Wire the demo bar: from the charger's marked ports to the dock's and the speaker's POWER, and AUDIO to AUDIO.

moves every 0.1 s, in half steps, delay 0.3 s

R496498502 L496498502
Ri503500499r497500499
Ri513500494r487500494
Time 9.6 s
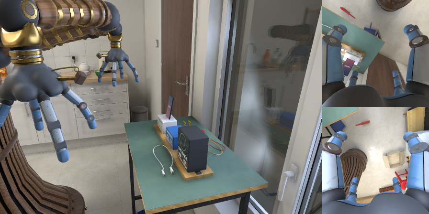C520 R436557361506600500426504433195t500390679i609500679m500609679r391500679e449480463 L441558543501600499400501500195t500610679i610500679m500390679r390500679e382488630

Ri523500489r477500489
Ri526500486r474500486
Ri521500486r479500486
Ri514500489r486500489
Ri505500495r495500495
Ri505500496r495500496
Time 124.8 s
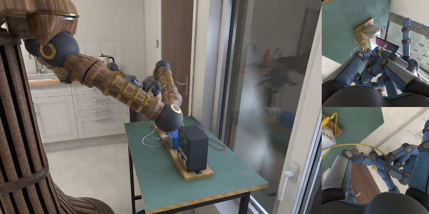C520 R481591562464575555464434566025t500478663i645500658m500522663r358500661e510570424 L476590559574559469556470577000t500467617i510501679m500505655r491501679e328569619

Rr497500497
Re514476494
Re528452490
Re533444489
Re530444490
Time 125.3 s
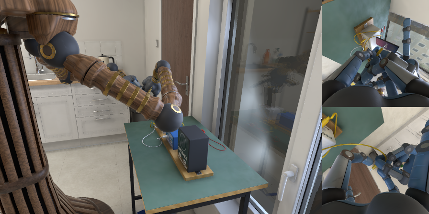C520 R481591562464575555464434566025t500478663i646500658m500522663r355500658e510570424 L476590559574559469556470577000t500467618i510501679m500505656r491501679e328569619

Re528442492
Re525442493
Re524440497
Re523440499
Re521440500
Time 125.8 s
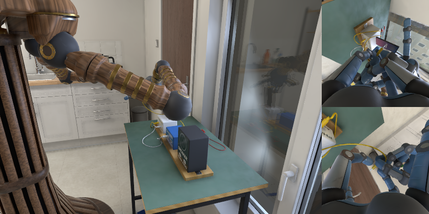C520 R481591562464575555464434566025t500478663i646500658m500522663r354500657e518555421 L476590559574559469556470577000t500466617i510501679m500505655r491501679e328569619

Re518442503
Re517438505
Re515440505
Re514436510
Re511438512
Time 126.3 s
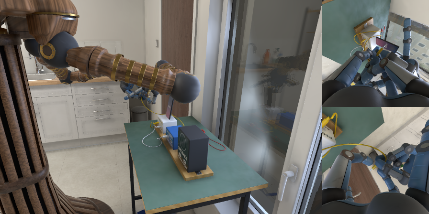C520 R481591562464575555464434566025t500478663i646500658m500522663r354500657e524539421 L476590559574559469556470577000t500467618i510501679m500505656r491501679e328569619

R498498499e509442511 Le501506496
Re507442517
Re505444516
Re504444516
Re501444517 Le502498499
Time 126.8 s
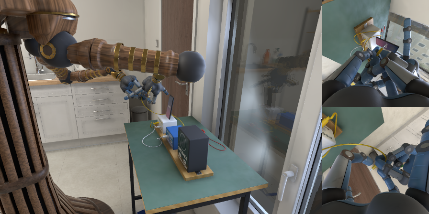C520 R481591562464575555464434566025t500478663i646500658m500522663r354500657e528521423 L476590559575559469556470577000t500466617i510501679m500505655r491501679e328569618

Re500448521
Re499450518
Re497454522
Re497456518
Re496460520
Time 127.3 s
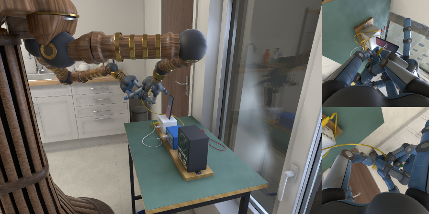C520 R481591562464575555464434566025t500478663i646500658m500522663r354500657e529505427 L476590559575559469556470577000t500467618i510501679m500505656r491501679e328570618

R497500497 L489500495
R499494496 L478500491
R500494492 L456514493
R503488490 L435532501502502499500
R503486490 L421552512509506497500
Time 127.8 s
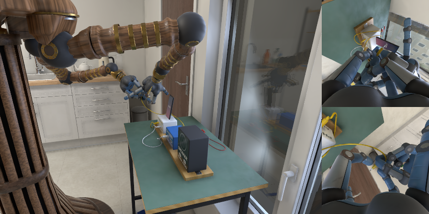C520 R481591562464575555464434566025t500478663i646500658m500522663r354500657e527493432 L475590559574559469556470577000t500466617i510501679m500505655r491501679e327570618

R503486490 L417570519515510498500
R506484487 L430572491521510500500
R510480482 L448566451525510501500e473526471
R518468470 L477540409526512504500e524558468
R524452457 L501512385527512506500e577574475
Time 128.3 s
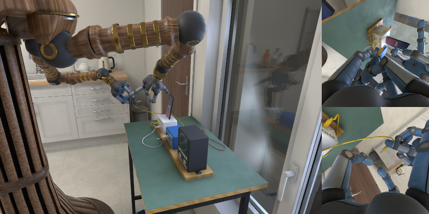C520 R482588560464575555464434566025t500478663i646500658m500522663r354500657e527492428 L458601560574559470558464573000t500467618i510501679m500505656r491501679e307568613

R531442440 L516498379527510506500e614578476
R536436431 L522492386525510506500e632576473
R534436429 L524490394524510505500e636566466
R531444432 L524494407520508504500e630556458
R528450435 L522494413518508503500e621550451
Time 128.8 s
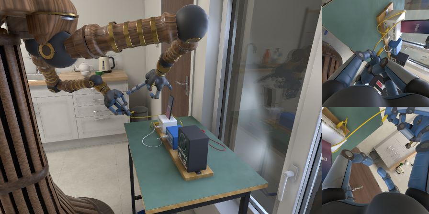C520 R488578551464575555464434566025t500478663i646500658m500522663r354500657e526489414 L454611538570567478566450556000t500467618i510501679m500505656r491501679e315583604

R526456437499500502500 L521498418518508503500e613542445
R525460439 L521500423518508503500e604536440
R524462441 L522500427516506503500e597532436
R524466442499500502500 L521500431513506504500e586530430
R521470446499502502500 L518502434513506504500e565534417
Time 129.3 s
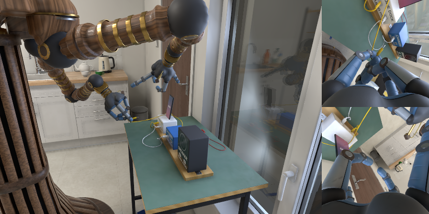C520 R497564532464575556464434566025t500478663i646500658m500522663r354500657e520487392 L461609513566574485572444540000t500466617i510501679m500505656r491501679e349598593

R519474445497502503500 L517504436511506504500e554530418
R519474445497502503500 L517504438512504502500e555520429
R520476448499504504500 L516504440510502503500
R518478447499504504500 L514504440507500504500
R519482445497502503500e473504458 L514504440505498504500
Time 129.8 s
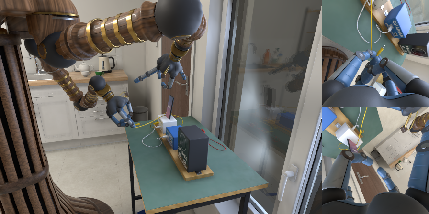C520 R504555516464575556467434567025t500478663i646500658m500522663r354500657e512486375 L467610494561579491577443528000t500467618i510501679m500505656r491501679e370607573

R519480445497504503500e472500462 L516504440506498502500
R519482443497504503500e470502462 L515504438506498502500e576476469
R518484441497504503500e468504461 L515504436503496503500e597454484
R521484439497504503500e468504461 L516504434503496503500e605444484
R523484432497504503500e464506460 L520504427505498506500e611432473
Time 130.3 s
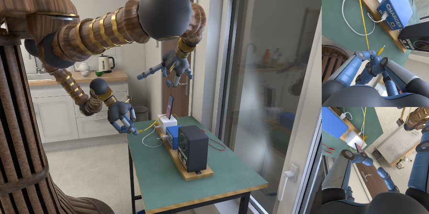C520 R511549501464575556471434570025t500478663i646500658m500522663r354500657e504487363 L472612478557582497580445523000t500466617i510501679m500505656r491501679e386608557

R525486420497504503500e459508456 L523504417506498508500e619418459
R527488410497506503500e455508455 L527504410506496508500e621406445
R529492404496506505500e453506456 L535508404506496508500e602416427
R531494399494506505500e453502461 L546510405506496508500e570438406
R530500394492508500500e449494461 L562516414504496507500
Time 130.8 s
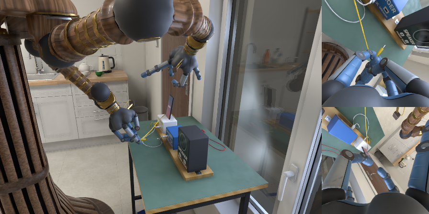C520 R518545482464575556476435572025t500478663i646500658m500522663r354500657e494487351 L478614459553585504582448523000t500467618i510501679m500505656r491501679e416591550

R529506390487512496500e445488462 L580520428504496507500
R529514390483512493500e445484467 L593526455503498505500
R529520390482512490500e448482472 L598532482
R529528392482514490500e449484474 L585532503498502499500
R526534395483514488500e453488477 L561524512
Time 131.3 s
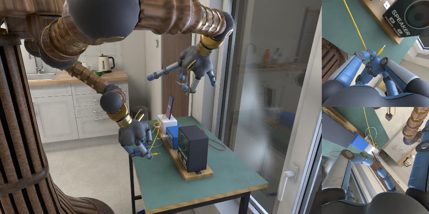C520 R527545453468578554483439578025t500478663i646500658m500522663r354500657e479486339 L494618435546588513585453524000t500466617i510501679m500505656r491501679e435574525

R519532418486510490500e465496483 L534516512
R509524449490506493500e483490495 L514506508
R506520466493504496500e491454510 L506502508
R507518471493504496500e491418522 L504502507
R506518468493506496500e492418527 L503502505
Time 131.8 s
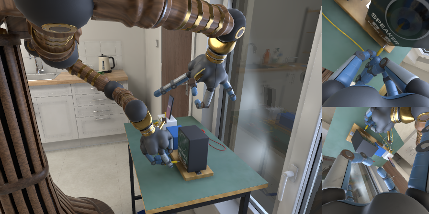C520 R536554425481587546488451587025t500478663i646500658m500522663r354500657e465483331 L513625433544589514585454524000t500467618i510501679m500505656r491501679e439568519

R505520464494506494500e491438522 L501502502
R509544449490506491500e493456517
R512570433488506486500e496472511
R512592435486506483500e501496502
R507604450486506483500e509516497
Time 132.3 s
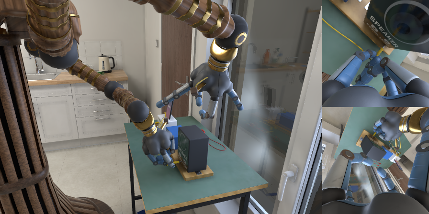C520 R539560416486590542490457590025t500478663i646500658m500522663r354500657e462466336 L515626434545589513585454524000t500466617i510501679m500505656r491501679e438569519

R501612475486506483500e521524498
R497614495484506483500e537520509
R490616518484506483500e556514523
R488612534486506483500e574510539
R488600538489504488500e566536524
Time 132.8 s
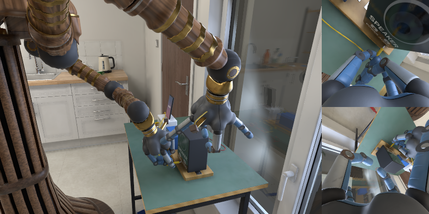C520 R543586401500595532490468594025t500478663i646500658m500522663r354500657e463465337 L515626434545588513585453524000t500467618i510501679m500505656r491501679e438569520

R491586535492502491500e543576496
R497560516495502494500e521572486
R504532495
R503510490
hold
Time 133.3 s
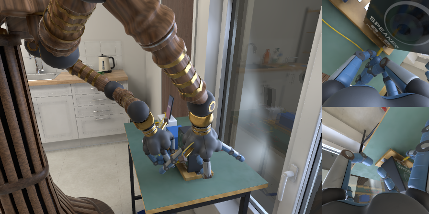C520 R542615407512597522491479597025t500478663i646500658m500522663r354500657e477474341 L515627434545589513585453524000t500467618i510501679m500505656r491501679e438569520

R498498501
hold
hold
L498498499
hold
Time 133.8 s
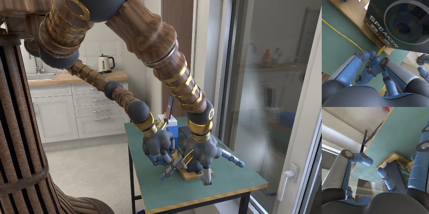C520 R543619406513597521491480598025t500478663i646500658m500522663r354500657e478479340 L515626434545588513585453524000t500466617i510501679m500505656r491501679e438569520

R495496503
hold
hold
hold
L499500502
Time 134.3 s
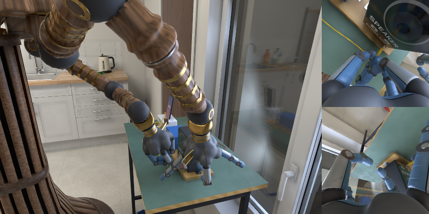C520 R542619406513597521491480598025t500478663i646500658m500522663r354500657e478479340 L515626434545589513585453524000t500467618i510501679m500505656r491501679e438569519

L501500502
L505500504499498502500
L505500504
L505500504
L503498503
R498498501 L503498503
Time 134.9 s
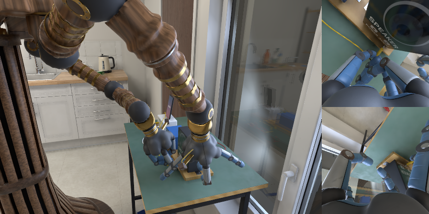C520 R542619406513597521491480598025t500478663i646500658m500522663r354500657e478479340 L516627434544589513585454524000t500466617i510501679m500505656r491501679e439568519

L501498502
L501498502
L504498501
L504498501
L503496503
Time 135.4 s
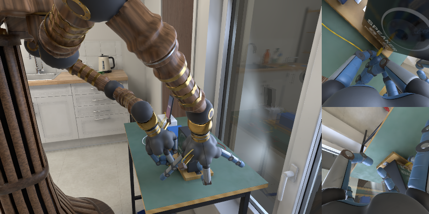C520 R542619407513597521491480598025t500478663i646500658m500522663r354500657e478479340 L517627435544589513585454525000t500467618i510501679m500505656r491501679e439568519

L503496503
L503498503
hold
hold
hold
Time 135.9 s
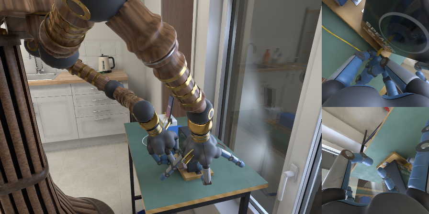C520 R542619406513597521491480598025t500478663i646500658m500522663r354500657e478479340 L519627435544589513585454525000t500466617i510500679m500505656r491500679e439567519

R501488502
R508472502498504499500
R519452487497516497500
R528434469495528494500e484446510
R530420455490540493500e475446507
R532414456486550490500e460476486
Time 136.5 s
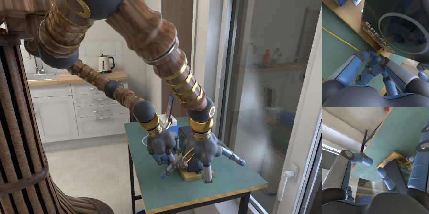C520 R543617406514597520492481598025t500478663i646500658m500522663r354500657e477477340 L519627435544589513586454525000t500466617i510499679m500505656r491499679e439567519

R531406466486556485500e456504472
R531398482487560481500e475486492
R519408527500558487500e496492501
R502426576516552495500e509516497
R489456597532546506500 L499498502
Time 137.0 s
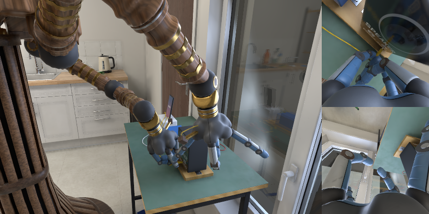C520 R553595396527596503530489595025t500478663i646500658m500522663r354500657e469467339 L519627436544589513586454525000t500467618i510499679m500505656r491499679e439567519

R483484604543540515500
R479506602549532523500
R477522602549524530500e530576490
R477538597542512527500e539570502
R476550591530500519500e543574505
